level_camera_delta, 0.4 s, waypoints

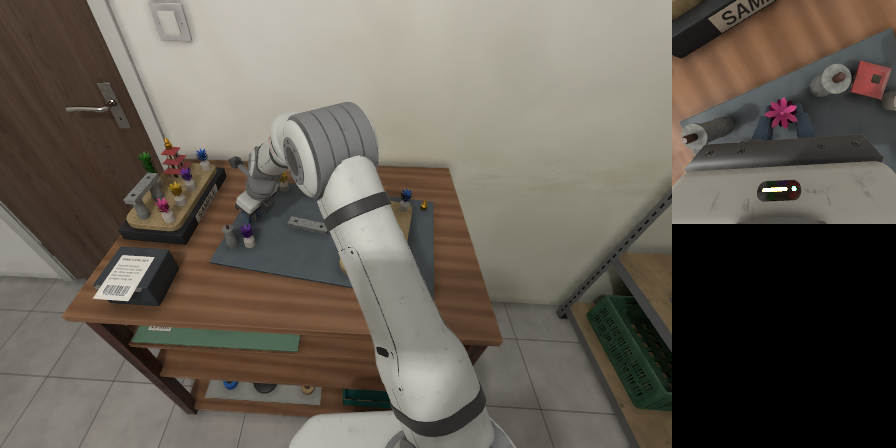R -235 624 655, -35 91 21, 50 0 86, 27. Camera 651, 0 71 71, 100 0 0

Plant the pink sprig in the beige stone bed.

R503490498500500500474
